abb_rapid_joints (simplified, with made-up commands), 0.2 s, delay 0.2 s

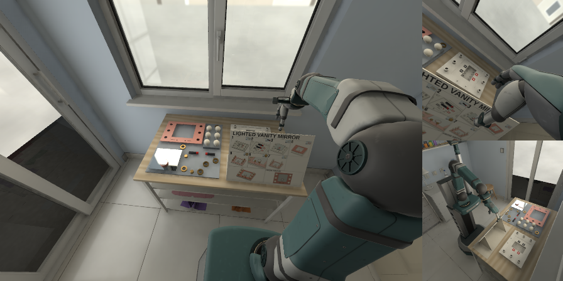R joints 9 6 102 41 -2, 566 -69 1108, -10 0 -99, 98 -14 -10, 82, tips 15 -2 124, 21 95 125, 4 96 125. Torso joints 583. Base. Head 7 47. Camera 20 182 1534, 67 8 -73, 12 -99 0
MoveAbsJ [9.4,5.5,102.4,40.9,-1.6], v10, fine, tool0;
g_MoveTo 82.1;
Set_thumb [15.3,-1.9,124.4];
Set_index [21.1,94.8,125.5];
Set_middle [4.1,95.6,125.3];
Set_torso [583.0];
Set_base [0.0,0.0,0.0];
Set_head [6.9,47.2];

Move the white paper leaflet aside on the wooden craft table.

MoveAbsJ [8.4,16.0,90.6,54.1,-5.1], v300, fine, tool0;
g_MoveTo 47.5;
Set_thumb [15.2,16.2,124.6];
Set_index [21.1,75.4,125.4];
Set_middle [4.1,76.5,125.4];
